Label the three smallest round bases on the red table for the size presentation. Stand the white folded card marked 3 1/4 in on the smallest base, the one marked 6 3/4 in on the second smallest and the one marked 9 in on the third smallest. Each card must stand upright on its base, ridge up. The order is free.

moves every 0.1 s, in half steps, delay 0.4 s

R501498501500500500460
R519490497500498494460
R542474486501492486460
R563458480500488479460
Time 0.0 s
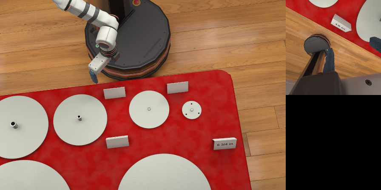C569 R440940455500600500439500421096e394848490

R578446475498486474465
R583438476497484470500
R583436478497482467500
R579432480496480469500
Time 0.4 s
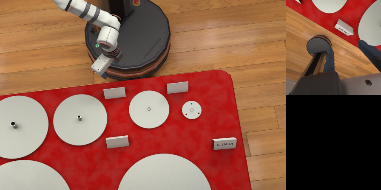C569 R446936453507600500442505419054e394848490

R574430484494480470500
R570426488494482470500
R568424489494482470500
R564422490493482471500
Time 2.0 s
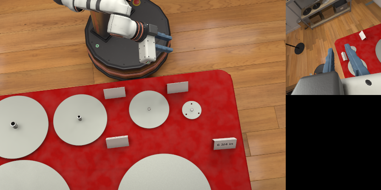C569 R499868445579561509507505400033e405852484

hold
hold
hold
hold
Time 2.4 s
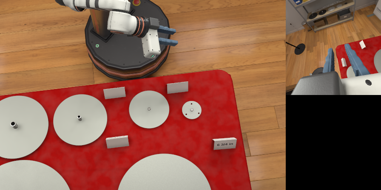C569 R501860446583555511513500401033e407852483

R503500506
hold
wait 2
R500500503
R500506503e500506500
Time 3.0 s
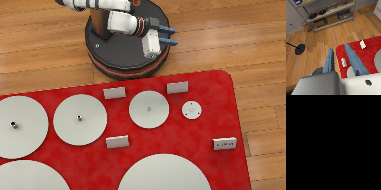C569 R501861446583554511513500401033e407852483

R501512501e500516500
R501518501e501522499
R503526503e500528500
R501534504e500534500
R500538503e500538500
R500542503e499540501
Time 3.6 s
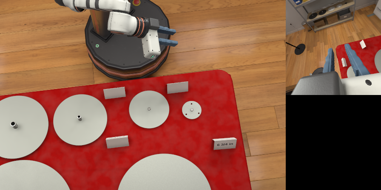C569 R501862446583554511513500401033e407854483

R501548501e496540501
R501546501e499538501
R500540503e499536501
R500540503e497538500
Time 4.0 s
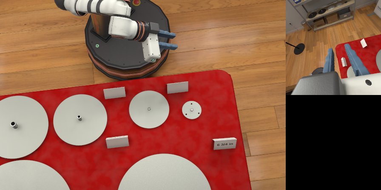C569 R501870446583555511513500401033e407861483

R500540503e500540500
R501538501e500542500
R501536501e501540499
R501538504e500538500
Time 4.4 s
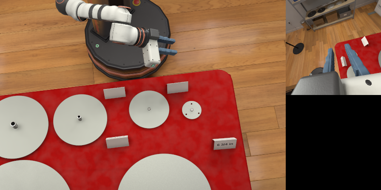C569 R501880446583554511513500401033e406869484

R501540504e499540501
R500538503e500542500
R501540501e500542500
R501540501e500540500
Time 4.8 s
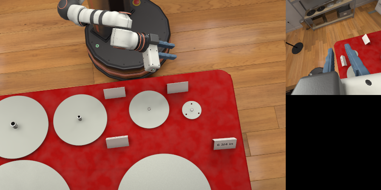C569 R501888446583554511513500401033e406879483

R501538501e500538500
R500534503e500536500
R500538503e500538500
R500540503e500540500
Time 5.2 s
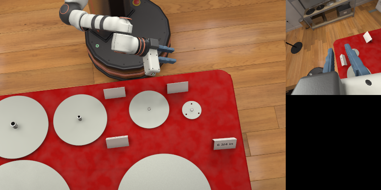C569 R501898446583554511513500401033e406888483

R501538501e500542500
R501540501e500542500
R501540501e500540500
R500538503e500538500
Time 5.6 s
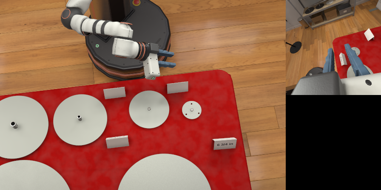C569 R501907446583554511513500401033e406896484

R500540503e500540500
R500538503e500542500
R501540501e500542500
R501540501e500540500
